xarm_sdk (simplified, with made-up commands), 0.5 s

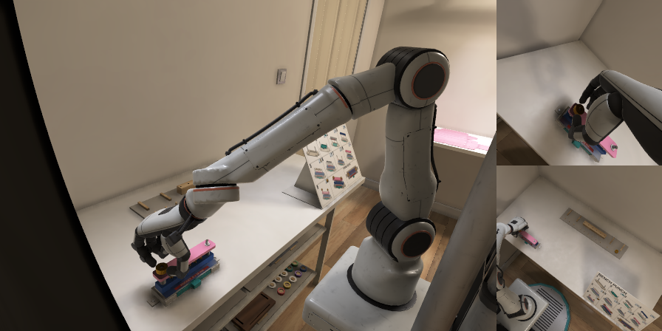R 457 394 880, -1 -1 -100, 97 25 -1, 18, tips 24 38 155, 24 95 157, 9 62 105, -14 57 94, -31 55 85. Base. Camera -19 693 1406, 57 -71 -41, -76 -65 7
arm.set_servo_cartesian([457.4, 393.6, 879.7, -179.4, 0.7, 104.3])
arm.set_gripper_position(115)
arm.move_thumb(24.2, 38.5, 154.9)
arm.move_index(24.0, 94.9, 156.7)
arm.move_middle(8.9, 61.5, 105.3)
arm.move_ring(-14.1, 57.3, 93.7)
arm.move_little(-30.6, 55.2, 84.6)
base.move(0.0, 0.0, 0.0)

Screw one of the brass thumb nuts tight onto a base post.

arm.set_servo_cartesian([458.8, 393.8, 881.4, -180.0, -0.3, 115.6])
arm.move_thumb(23.5, 37.9, 154.5)
arm.move_index(24.0, 94.8, 156.7)
arm.move_middle(8.9, 61.6, 105.5)
arm.move_ring(-14.1, 57.4, 93.1)
arm.move_little(-30.5, 55.3, 84.0)
base.move(0.0, -0.1, 0.0)
